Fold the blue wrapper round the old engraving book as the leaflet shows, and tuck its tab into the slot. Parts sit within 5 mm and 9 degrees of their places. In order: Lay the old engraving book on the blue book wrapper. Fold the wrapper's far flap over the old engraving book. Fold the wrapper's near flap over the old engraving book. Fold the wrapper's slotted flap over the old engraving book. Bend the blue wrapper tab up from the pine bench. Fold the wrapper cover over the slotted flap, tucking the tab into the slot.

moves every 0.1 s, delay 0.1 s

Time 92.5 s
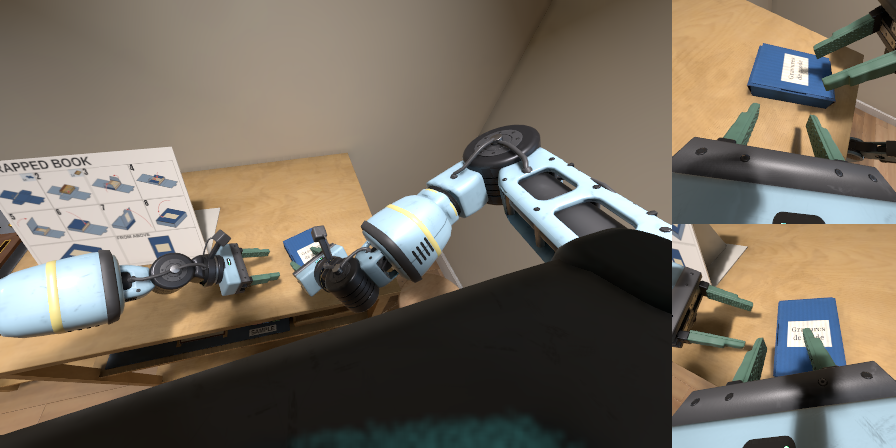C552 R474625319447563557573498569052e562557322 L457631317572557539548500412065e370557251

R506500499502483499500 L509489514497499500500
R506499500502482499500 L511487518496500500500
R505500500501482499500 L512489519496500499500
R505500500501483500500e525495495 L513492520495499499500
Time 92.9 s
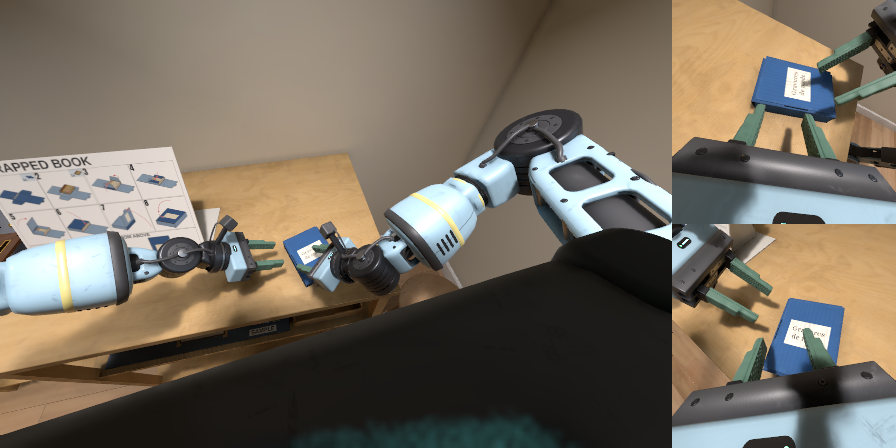C552 R477624319434562543552495586052e572551322 L460627323572559537548496413052e373553257

R506500499502483500500e524496495 L513495521495499500500
R507499499502483500500e518491496 L514497521495499500500
R507499499502483499500e514488497 L514499521495499500500
R506500499502483499500 L513499521496499500500
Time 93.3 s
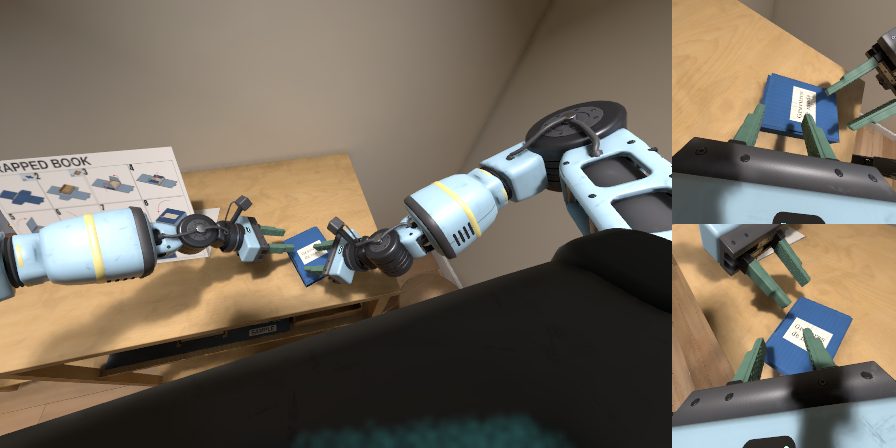C552 R479624318426561529531492595052e582548320 L466625331572561533549490414052e380552265

R506500499502483499500 L512501520496500500500
R507499499502483499500 L509505515496500499500
R508499499501483500500 L506508509
R508501499501483500500 L503506504499499500500
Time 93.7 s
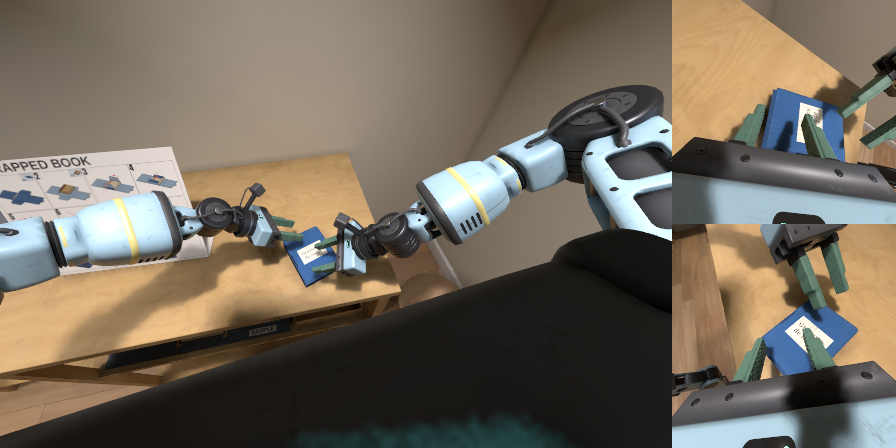C552 R483623318422561509501488599052e586542319 L471626340572563529549483415052e388554271

R507500499502482499500
R507499498502482499500
R507500498502483499500
R507503499502483499500
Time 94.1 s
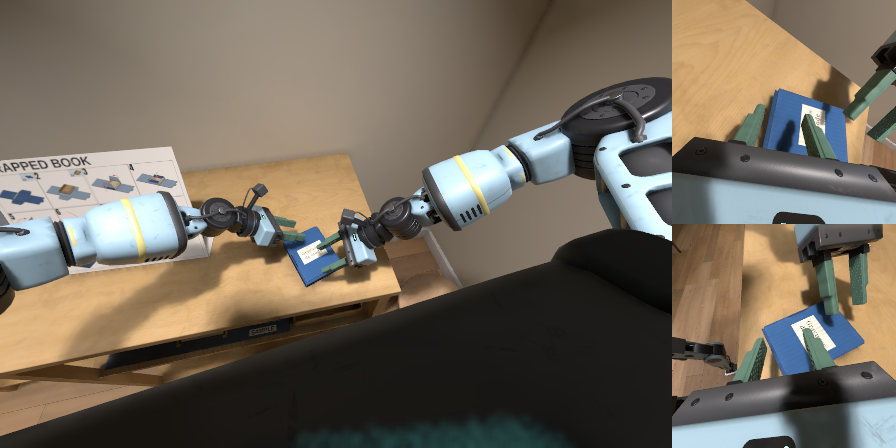C552 R486623317422562489475485596052e588540318 L472627340572563529550483415052e390555272

R506506498502483500500
R503508497501485500500
R501508498501489499500
R500505499501494499500
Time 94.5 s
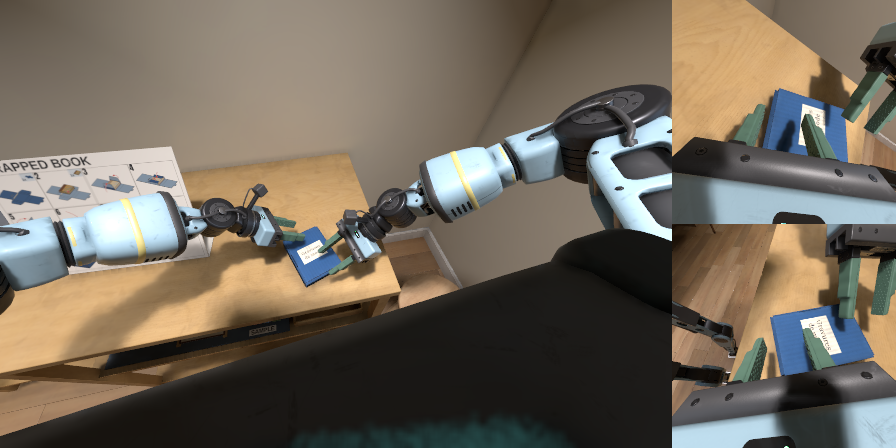C552 R488626316427563473453483587052e587542318 L472627340572563529550483415052e390555272

R500502499500498500500
L500500500
hold
hold
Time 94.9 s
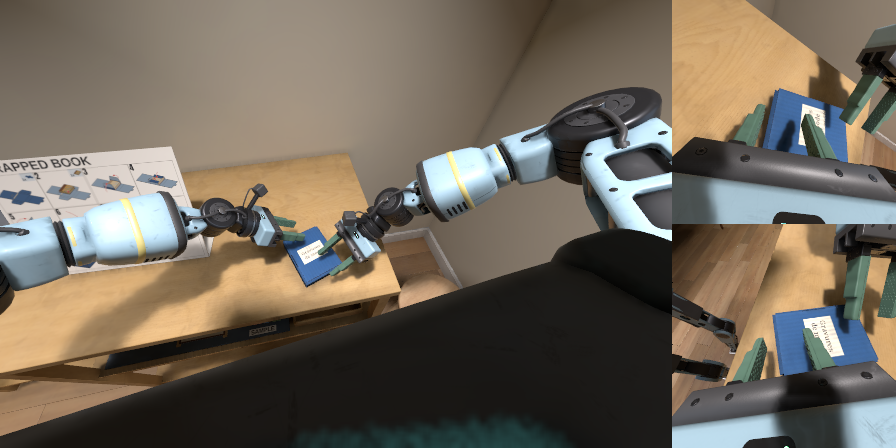C552 R488627316429563471450483585052e586543319 L472627340572563529550483415052e390555272

R499509502 L500510499
R498517503 L501518497
R498518502 L502518497
R499513502501500500496 L501512499500500500496
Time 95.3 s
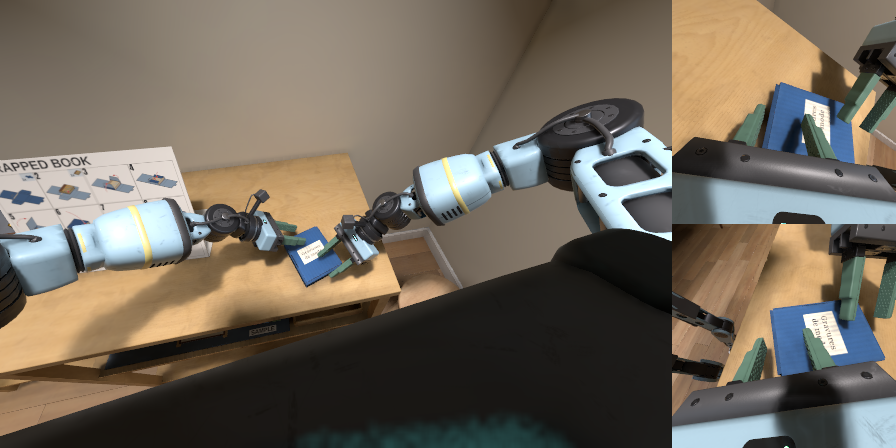C552 R488631317429563470450483585052e585546319 L472631340572563529550483415052e390558272

R499507502 L501507498
R499503502500500500494 L501504497500500501496
L500504498
R500503502499500499495 L500504498500501501495
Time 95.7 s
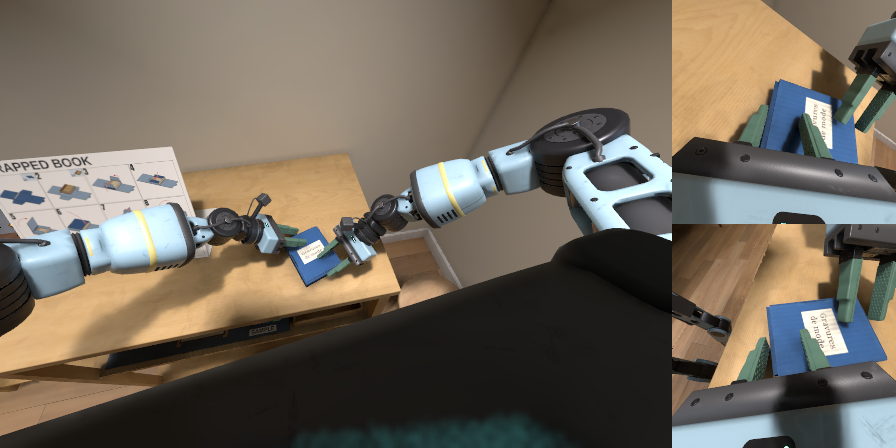C552 R487633318428563471450482585044e584549320 L473634340572563530550483415044e391560272

R499503503 L501504497
R499503503 L501504497
L501504497500500501500
R500503502500500499506 L500504498500500501506
